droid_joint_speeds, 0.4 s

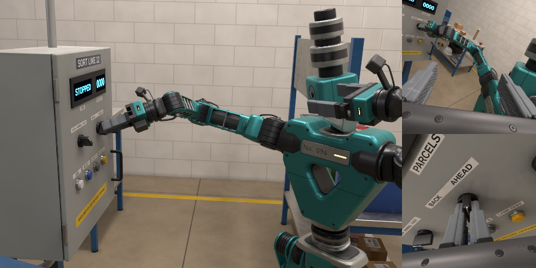R joints 115 81 -96 115 -142 72 106, 526 -472 1242, 82 -46 -34, -57 -57 -60, 11. L joints 67 41 -7 117 -49 72 9, 296 114 1392, -9 -99 -7, -96 7 29, 94. Torso joints 237. Camera 1094 595 1527, -64 -73 -25, -75 66 3

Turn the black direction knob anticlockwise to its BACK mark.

[0.19, -0.37, -0.20, -0.21, 0.08, 0.60, -1.02, 1.00, 0.00, 0.00, 0.00, 0.00, 0.00, 0.00, 0.00, 0.00, 0.001]
